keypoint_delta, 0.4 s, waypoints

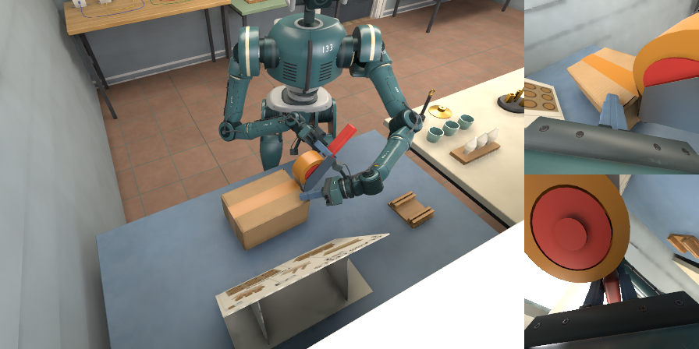R 208 693 704, 49 0 -87, 55 78 31, 24. L 116 762 592, -91 41 9, 27 41 87, 0. Base. Camera 891, -2 74 67, 100 2 0

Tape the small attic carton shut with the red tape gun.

R469470481510521506489479494 L499508500504505505501502497 B500500500
